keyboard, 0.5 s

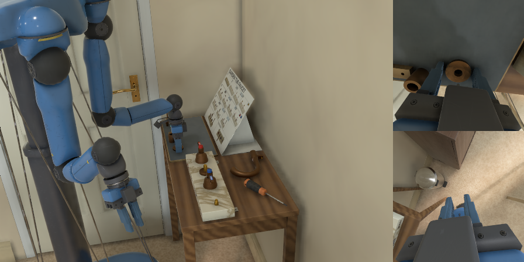R -218 777 931, 26 93 -27, -73 0 -69, 24. L -140 987 1728, 0 100 0, 13 0 -99, 61. Base. Camera 1009, -3 47 88, 100 6 0

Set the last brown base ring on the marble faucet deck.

L> f1 x18
